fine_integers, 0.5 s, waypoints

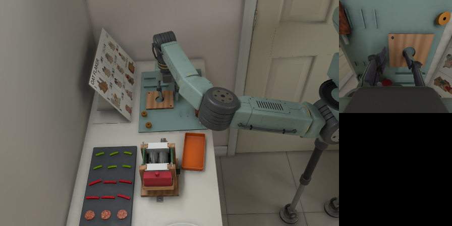R 667 -382 793, 0 0 -100, 99 -15 0, 49. Camera 781 599 1728, -8 -68 -73, -98 17 -5
66741,-38223,79328,23751,20501,14,4891

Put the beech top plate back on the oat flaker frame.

66738,-38232,77928,23746,20498,16,4892
